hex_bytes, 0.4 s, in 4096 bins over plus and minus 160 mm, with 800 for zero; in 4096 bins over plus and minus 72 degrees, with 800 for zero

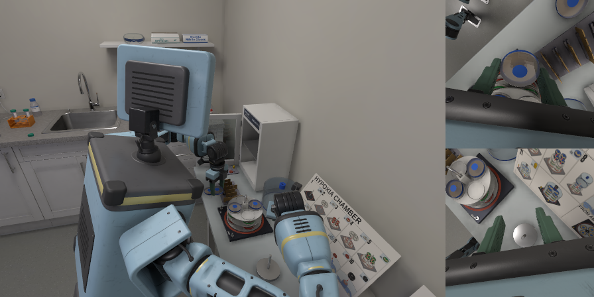R 222 616 611, 16 82 55, 95 2 -31, 50. L -10 726 909, 2 100 -1, 60 0 80, 58. Base. Camera 850, 1 49 87, 100 -2 0

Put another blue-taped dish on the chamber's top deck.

8008008008008008008C542A58B78480980D964845800800800
